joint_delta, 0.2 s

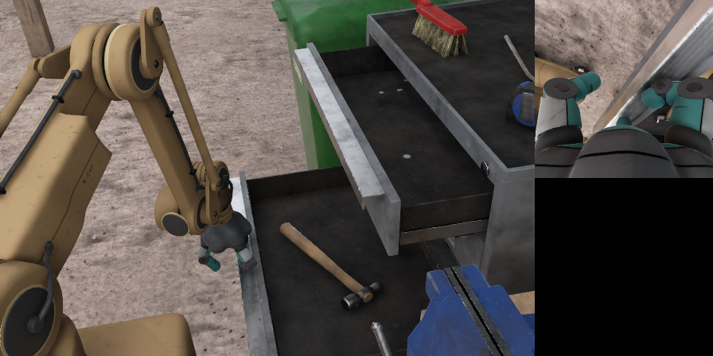R joints 25 69 165 -7 87 66, 509 -250 86, 0 -13 -99, 0 -99 13, 58, tips 0 -44 120, 31 18 95, -33 19 96. Torso joints 14. Camera -410 -277 912, 82 -6 -57, -13 -99 -9

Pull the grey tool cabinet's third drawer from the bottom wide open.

R483510514512505512498t500500500i500500501m503499500
